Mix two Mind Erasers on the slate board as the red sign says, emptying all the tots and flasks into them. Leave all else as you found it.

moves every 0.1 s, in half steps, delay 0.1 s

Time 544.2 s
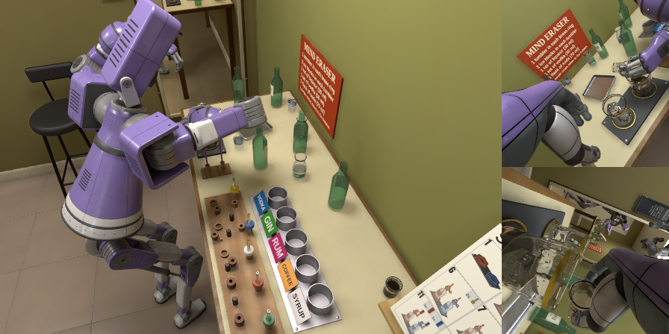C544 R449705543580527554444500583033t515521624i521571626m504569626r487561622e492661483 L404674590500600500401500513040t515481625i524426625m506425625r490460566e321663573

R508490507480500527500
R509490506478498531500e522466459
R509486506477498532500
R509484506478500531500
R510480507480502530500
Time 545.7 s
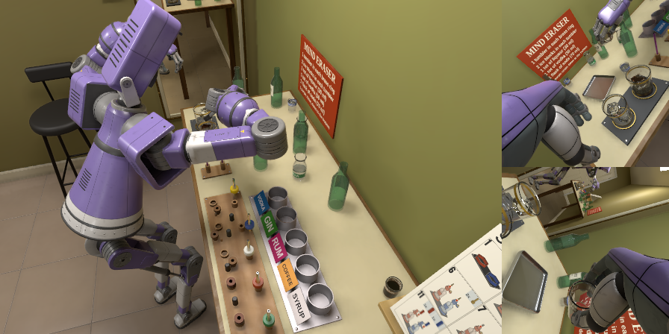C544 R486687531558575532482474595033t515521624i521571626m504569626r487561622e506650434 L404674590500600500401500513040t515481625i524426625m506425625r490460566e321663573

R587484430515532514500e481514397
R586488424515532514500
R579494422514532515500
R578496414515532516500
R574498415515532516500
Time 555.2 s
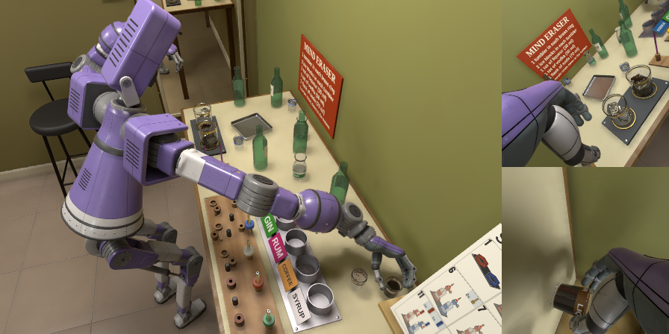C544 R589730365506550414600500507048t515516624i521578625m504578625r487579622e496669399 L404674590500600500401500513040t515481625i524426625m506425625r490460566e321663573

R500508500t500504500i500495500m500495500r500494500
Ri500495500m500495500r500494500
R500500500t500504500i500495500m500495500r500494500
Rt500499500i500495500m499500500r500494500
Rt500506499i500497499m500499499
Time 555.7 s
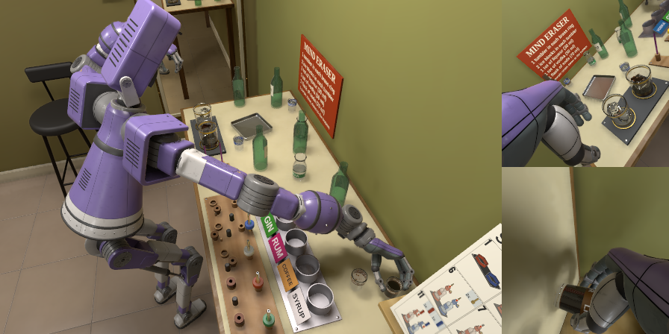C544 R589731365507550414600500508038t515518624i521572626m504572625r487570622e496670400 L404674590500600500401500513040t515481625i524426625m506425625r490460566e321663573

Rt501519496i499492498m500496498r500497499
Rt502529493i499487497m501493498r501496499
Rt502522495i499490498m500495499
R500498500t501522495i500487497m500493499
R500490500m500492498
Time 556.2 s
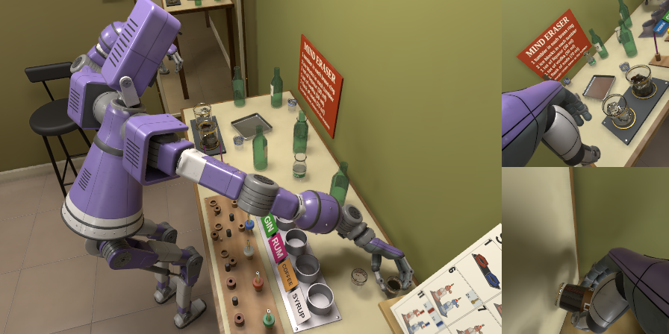C544 R589731365507550414600500508036t516521624i521571625m504571625r487569622e496670400 L404674590500600500401500513040t515481625i524426625m506425625r490460566e321663573

R497476502500498500500t501523494
R493454510501490502500t500524494i499486497
R486436525502482503500r500495498
R473424545503476508500t500527492i499484495m501492497
R463424565502470509500t501531491i499483495m501491497
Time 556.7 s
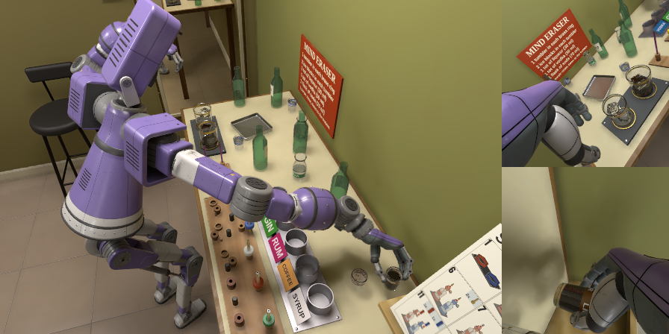C544 R588721369513551415599502516035t516520624i521571626m504570625r487568622e492665392 L404674590500600500401500513040t515481625i524426625m506425625r490460566e321663573

R456430575502468509500e447480439
R452434583504468509500t500531490r501497499e451488447
R449440585504468509500e460496460
R448442588504468509500e465496469
R444450589503468510500
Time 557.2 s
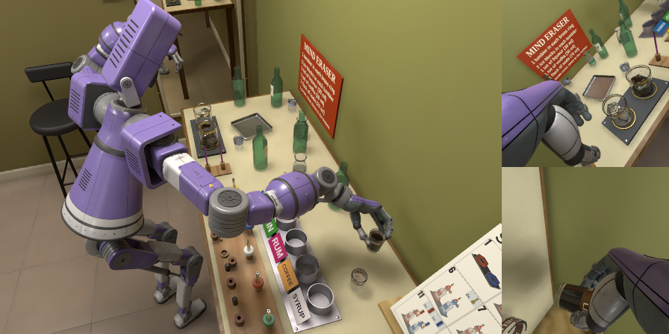C544 R576704390532555423590508544035t516521624i521571625m504570625r487568621e479660377 L404674590500600500401500513040t515481625i524426625m506425625r490460566e322663573

R442454590503468510500
R444458589503470510500
R444460589503470510500
R441464589503470508500
R438464591503470508500e500506500
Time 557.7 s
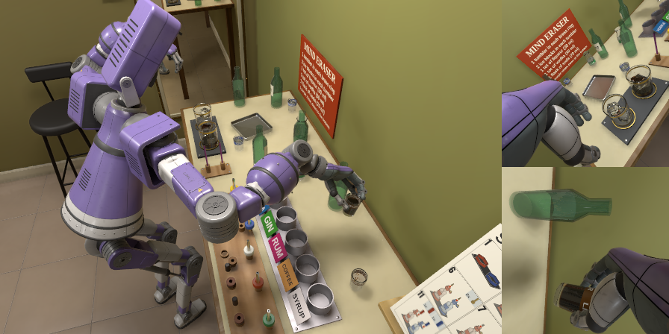C544 R562692413548560436573513567035t516521624i521571625m504570625r487568621e473658373 L404674590500600500401500513040t515481625i524426625m506425625r490460566e321663573

R437466589503470510500
R437468589503470510500
R435470591504472509500
R434472592504472509500t499530490
R434476589502472509500
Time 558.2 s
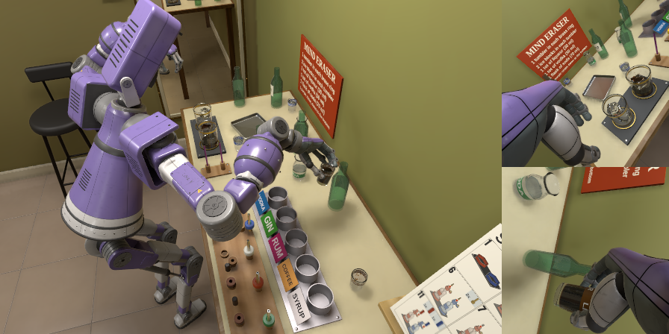C544 R546684437558565452552515584035t516521624i521571625m504570625r487568621e474658374 L404674590500600500401500513040t515481625i524426625m506425625r490460566e322663573

R432478590502472509500
R434480589503472508500
R433480587504474509500
R432482586502474509500
R430484584503474508500
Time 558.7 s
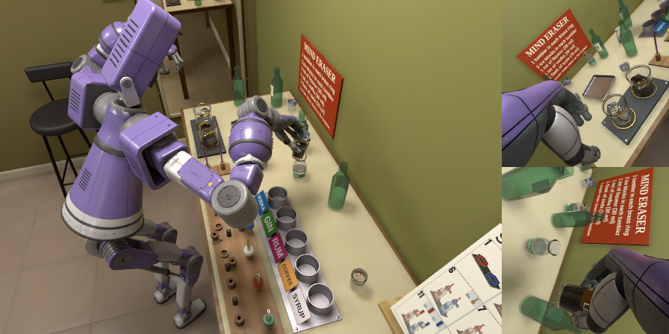C544 R529678461563571468529517594035t515521624i521571625m504571625r487569621e483657381 L404674590500600500401500513040t515481625i524426625m506425625r490460566e322663573

R430486584503474508500
R428488584503476508500t503532490i499480495m500489498e547488563
R428490584503476508500e543482568 Le497494500
R426490582503476508500e540480570 Le500504500
R424494582502476506500e540482580
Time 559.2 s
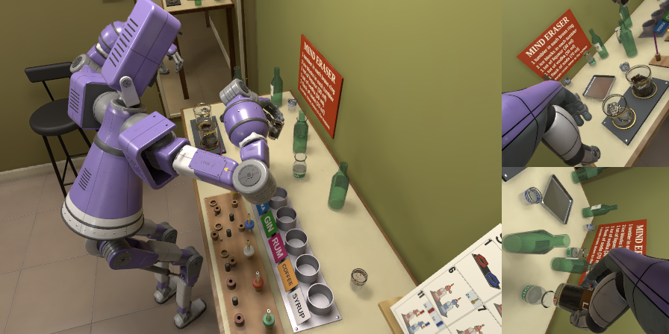C544 R510675484564575485505515599034t517521624i520571626m504570626r488568621e495654396 L404674590500600500401500513040t515481625i524426625m506425625r490460566e321662573

R425496581502476506500t501534489i500479494m501488496e534482582
R425500581503476508500e529484586
R422500580503476508500e524484592
R421502578503478508500e519486596
R423506577503478508500e513488595
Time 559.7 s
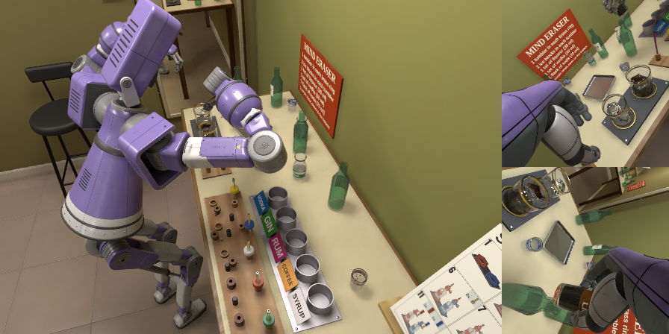C544 R490675506561579500483513598034t517521624i521570626m504570626r488568621e504650419 L404674590500600500401500513040t515481625i524426625m506425625r490460566e322663573

R422508576502478506500e507492597
R421510574502476506500e500492594
R417514576503476508500
R418516574503478508500
R420520570502478506500
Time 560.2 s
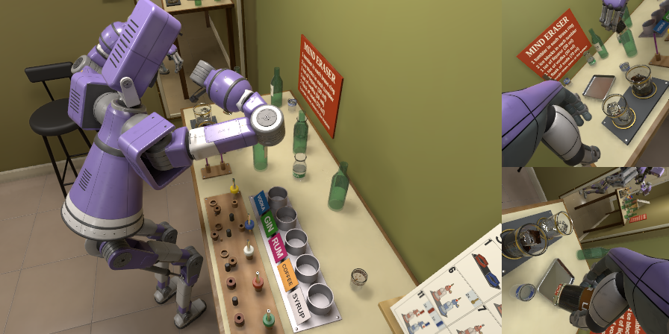C544 R469678526555583513463510593034t517521624i521570626m504570626r488568621e505647445 L404674590500600500401500513040t515481625i524426625m506425625r490460566e322663573

R417524569504478505500
R416526568505478506500
R415530566503478508500e469518583
R418534564502478506500e469516573
R421540561502478506500
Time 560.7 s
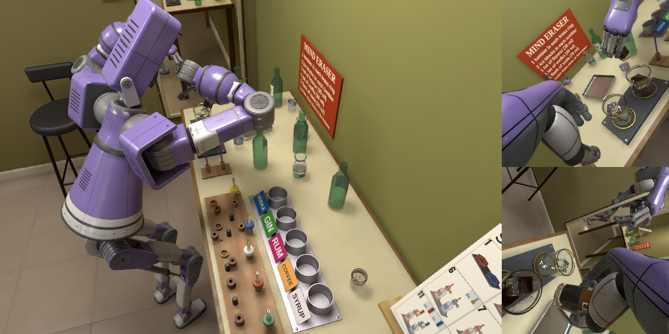C544 R447685545547585524446506584034t517521624i521570626m504570626r488568621e499651469 L404674590500600500401500513040t515481625i524426625m506425625r490460566e322664574

R423544560505478506500
R425552556503480508500
R435554551502482506500
R454552542502484503500
R476542528502488503500
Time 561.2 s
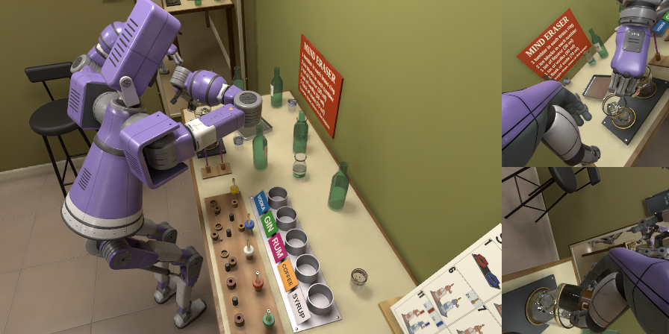C544 R427698560537587533432502573034t517521624i521570626m504570626r488568621e489660485 L404674590500600500401500513040t515481625i524426625m506425625r490460566e321663573

R492528516502492503500
R500514507
hold
hold
hold
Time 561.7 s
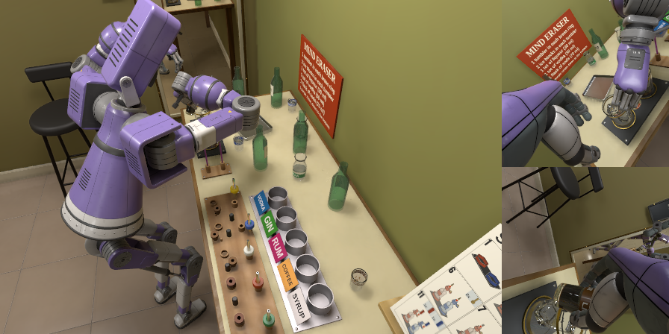C544 R425703563534587536428500569034t517521624i521570626m504570626r488568621e487665487 L404674590500600500401500513040t515481625i524426625m506425625r490460566e321663573

hold
hold
hold
hold
hold
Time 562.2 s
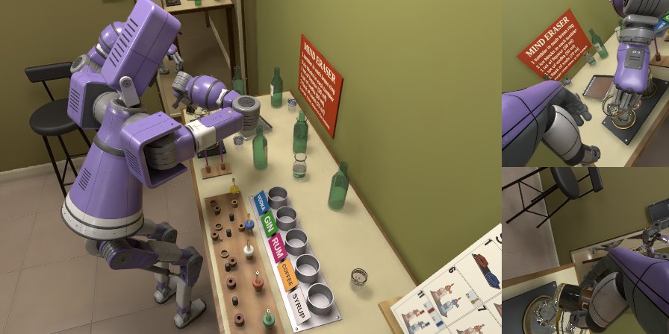C544 R425703563534587536428500570034t517521624i521570626m504570626r488568621e488665487 L404674590500600500401500513040t515481625i524426625m506425625r490460566e321663573

hold
hold
R500502500497500502500
R500504500493500508500
R503508500485500514500
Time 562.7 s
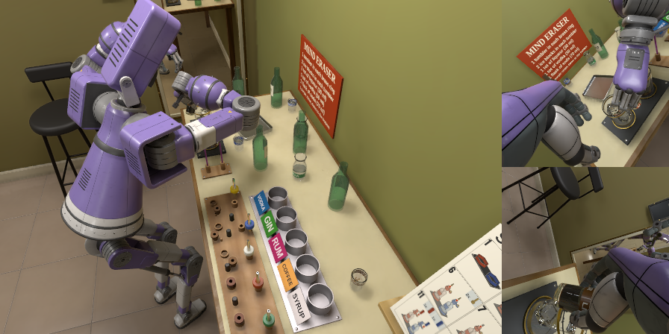C544 R425703563533588535428500570034t517521624i521570626m504570626r488568621e488665487 L404674590500600500401500513040t515481625i524426625m506425625r490460566e321663573

R503514500477498520500
R503516500475498524500e503504498
R503514500475500526500
R504506502477500522500
R502500503478500521500
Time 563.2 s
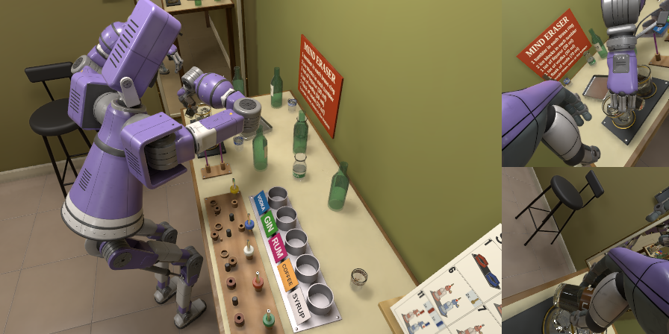C544 R425707563515598516428500569034t517521624i521570626m504570626r488568621e488667487 L404674590500600500401500513040t515481625i524426625m506425625r490460566e322663573

R502500503480500520500
R502500503480500520500
R502500503480500520500
R504498505480500520500
R505498504480500517500
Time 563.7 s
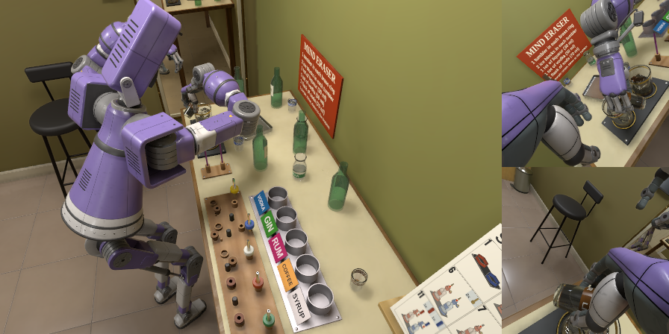C544 R425707563497600498428499569034t517521624i521570626m504570626r488568621e486670488 L404674590500600500401500513040t515481625i524426625m506425625r490460566e322663573

R505498504480500517500
R504498505479500518500
R504498505480500520500
R505498506482500519500
R506498505479500518500
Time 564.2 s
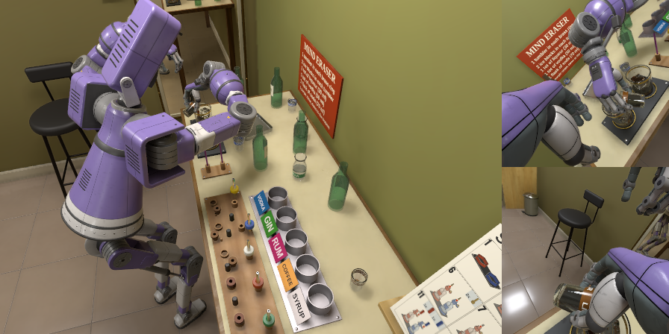C544 R426707563480596479428500569034t517521624i521570626m504570626r488568621e483673491 L404674590500600500401500513040t515481625i524426625m506425625r490460566e322663573

R506496505479500518500
R505496506480500520500
R506496508482500519500
R506498508480500517500e477496520
R508498507480500517500e478488521
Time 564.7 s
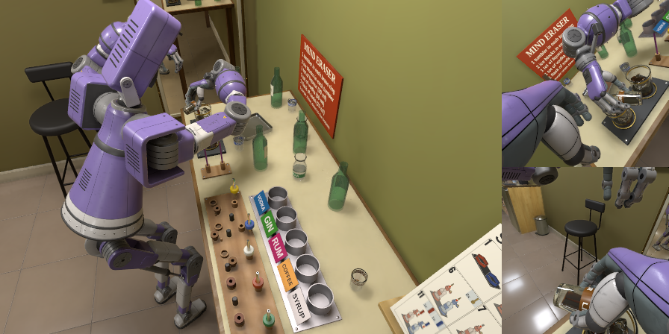C544 R427705564464585463428499569034t517521624i521570626m504570626r488568621e477676496 L404674590500600500401500513040t515481625i524426625m506425625r490460566e322663573

R506496505482500516500e480486517
R504498505487500512500e484488512
R502498503490500507500
hold
hold
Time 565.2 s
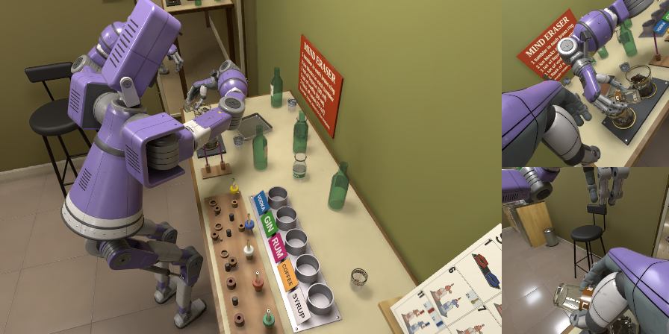C544 R427704565455576452427500569034t517521624i521570626m504570626r488568621e473673500 L404674590500600500401500513040t515481625i524426625m506425625r490460566e322663573

hold
hold
hold
hold
hold
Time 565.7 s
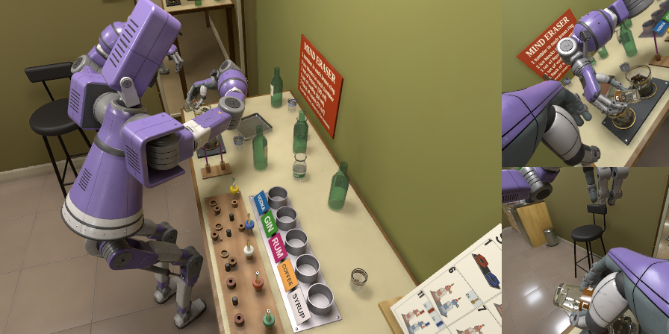C544 R427704565455576452428500569034t517521624i521570626m504570626r488568621e472673500 L404674590500600500401500513040t515481625i524426625m506425625r490460566e322663573

hold
hold
hold
hold
hold
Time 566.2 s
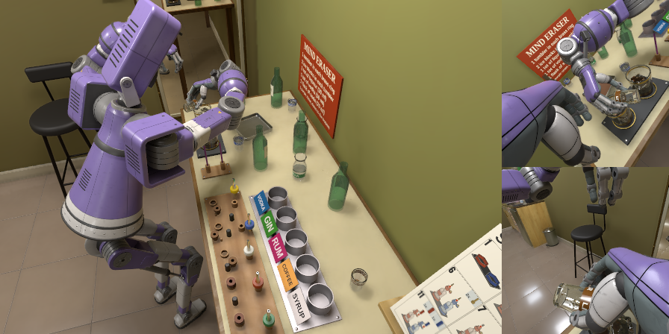C544 R427704565455576452428500569034t517521624i521570626m504570626r488568621e472673500 L404674590500600500401500513040t515481625i524426625m506425625r490460566e322663573

hold
hold
R500500500503500498500
R499500498506500495500e514490489
R496498495514500489500e527484483
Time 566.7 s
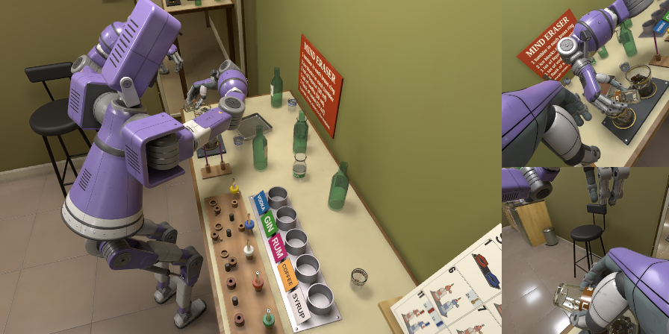C544 R427704565456577454428500569034t517521624i521570626m504570626r488568621e473673500 L404674590500600500401500513040t515481625i524426625m506425625r490460566e322663573

R494496492520502483500
R493494490523502478500
R491494492526500475500
R491494492530500473500
R493492490530500473500
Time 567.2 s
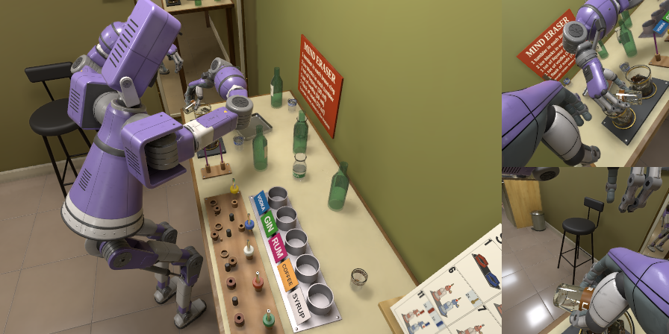C544 R426704564471591471428500569034t517521624i521570626m504570626r488568621e481668494 L404674590500600500401500513040t515481625i524426625m506425625r490460566e322663573

R495490486526500475500
R502488479520502477500e526462475
R520480453508508481500e541456455
R541472425499514486500e551456435
R555472409496518488500e553460421
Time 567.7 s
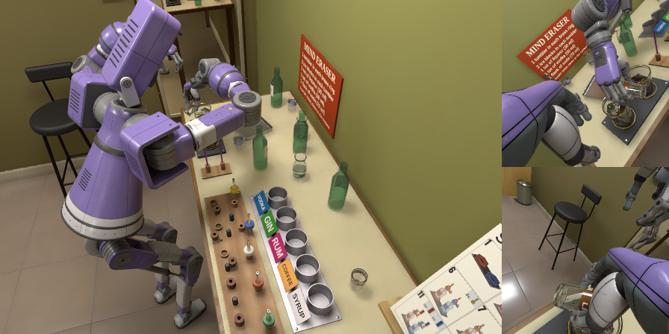C544 R429701557491599488431503572034t517521624i521570626m504570626r488568621e489660486 L404674590500600500401500513040t515481625i524426625m506425625r490460566e322663573

R560474406495518486500e548460414
R562478406493518488500
R565480407493520488500
R568484410492520486500
R570484410494520485500e521474404
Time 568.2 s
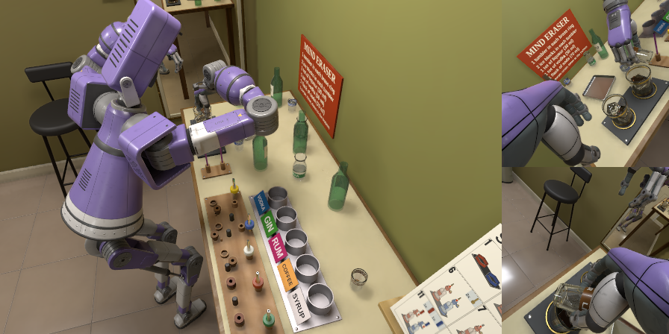C544 R445695532500599485445513583034t517521624i521570626m504570626r488568621e502651462 L404674590500600500401500513040t515481625i524426625m506425625r490460566e322663573

R572486412494520485500e514474402
R573488411492522483500
R574488412492522483500
R574490415492522483500
R576494414491524484500
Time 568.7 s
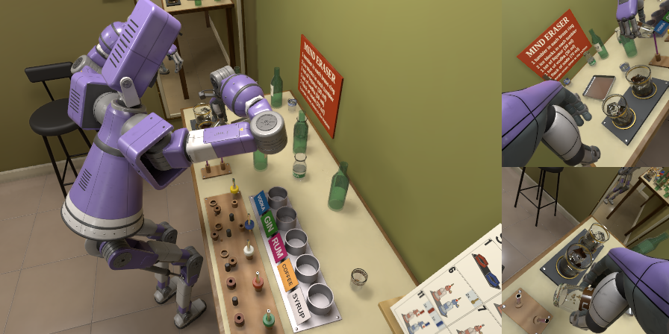C544 R464692509511597479465523591034t517521624i521570626m504570626r488568621e505647436 L404674590500600500401500513040t515481625i524426625m506425625r490460566e322663573

R575494417491524484500
R570496423492522483500e483504413
R561498435494518485500
R543498453494514489500
R527498473495508494500
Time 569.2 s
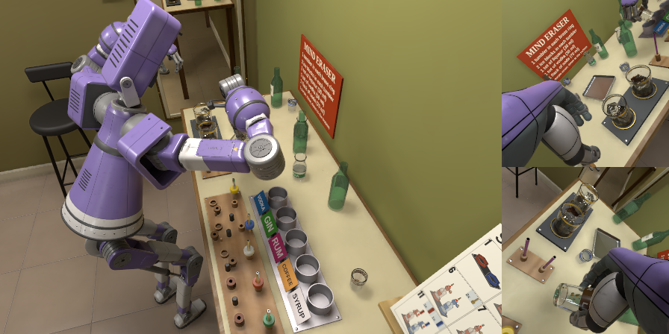C544 R482691489518594471487532594034t517521624i521570626m504570626r488568621e502648412 L404674590500600500401500513040t515481625i524426625m506425625r490460566e322663573

R512498489498504497500
hold
hold
hold
hold
